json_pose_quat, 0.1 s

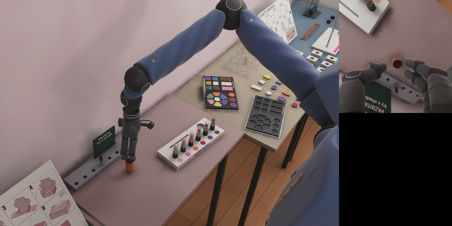R 750 40 116, -1 4 -100, -42 90 4, 45, tips 0 -34 176, 15 34 177, -15 34 178. Camera 105 819 1211, 39 -64 -66, -83 -56 4
{"arm": {"position": [0.750, 0.040, 0.116], "rotation": [0.001, -0.217, 0.976, 0.021], "gripper": 0.045, "thumb": [0.000, -0.034, 0.176], "index": [0.015, 0.034, 0.177], "middle": [-0.015, 0.034, 0.178]}}

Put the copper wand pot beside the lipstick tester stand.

{"arm": {"position": [0.755, 0.049, 0.099], "rotation": [0.006, -0.213, 0.977, 0.023], "index": [0.015, 0.034, 0.178]}}
